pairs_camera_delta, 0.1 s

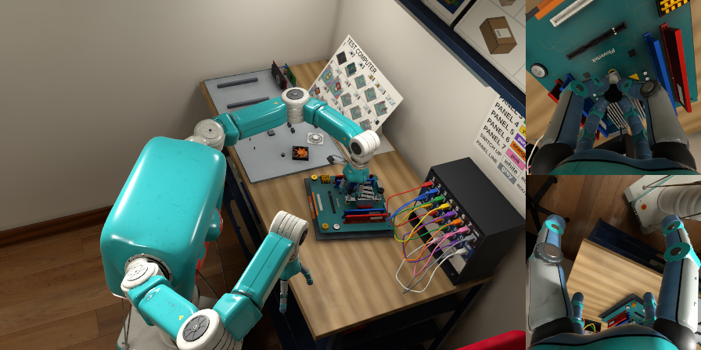R 44 265 1236, -6 68 73, -5 -73 68, 126, tips 0 -73 123, 72 0 123, 0 72 123, -72 0 123. L 291 50 1650, -6 67 74, -40 -70 60, 18, tips 0 15 124, 15 0 124, 0 -16 125, -17 0 124. Base. Camera 1326, 5 -68 -73

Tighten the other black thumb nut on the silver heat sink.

R: position x=+0 y=+0 z=+0 ring ring_x=+0 ring_y=+0 ring_z=+0 | L: position x=+0 y=+0 z=+1 rotation rx=-0.1 ry=-0.3 rz=-0.1 grip=-17 thumb thumb_x=+0 thumb_y=-10 thumb_z=-7 index index_x=-15 index_y=+0 index_z=-10 middle middle_x=+0 middle_y=+17 middle_z=-11 ring ring_x=+18 ring_y=+0 ring_z=-10 | base forward=+0 left=+0 turn_left=+0.0
